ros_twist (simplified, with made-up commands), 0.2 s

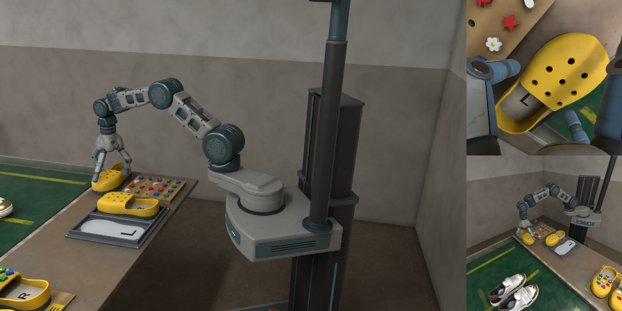R 536 -458 45, 0 0 -100, 88 -48 0, 97, tips 0 -58 158, 124 0 138, 0 58 157, -124 0 138. Base. Camera 451 1114 722, -24 -90 -37, -97 25 2

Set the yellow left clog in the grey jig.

twist: {linear: {x: 0.001, y: -0.001, z: -0.058}, angular: {x: 0.00, y: 0.00, z: 0.00}}
gripper: {position: 0.074}
thumb: {thumb_x: 0.000, thumb_y: 0.060, thumb_z: 0.000}
index: {index_x: 0.000, index_y: 0.000, index_z: 0.000}
middle: {middle_x: 0.000, middle_y: -0.062, middle_z: 0.000}
ring: {ring_x: 0.000, ring_y: 0.000, ring_z: 0.000}
cmd_vel: {linear: {x: 0.000, y: 0.000}, angular: {z: 0.00}}
